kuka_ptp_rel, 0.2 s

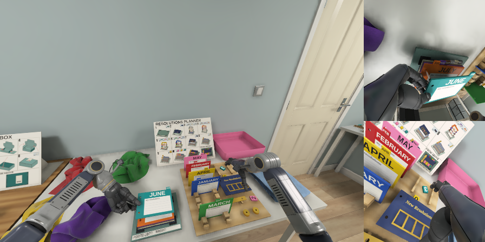R joints 69 50 -57 92 46 -79 0, 523 -397 75, 0 0 -100, 100 0 0, 96, tips 15 -36 106, 21 130 107, 4 130 108, -12 131 105, -30 123 86. L joints 34 65 -73 56 108 -102 79, 476 93 89, -56 -82 -6, -4 -5 100, 0, tips 15 -40 124, 24 -54 125, 6 -53 126, -10 -43 56, -22 -41 51. Torso joints 480. Base. Head -12 24. Camera 124 -20 616, 89 -19 -41, -21 -98 0

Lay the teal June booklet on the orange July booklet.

L: PTP_REL {A1 -0.25, A2 -0.53, A3 0.05, A4 -0.79, A5 -0.24, A6 0.16, A7 -1.72}
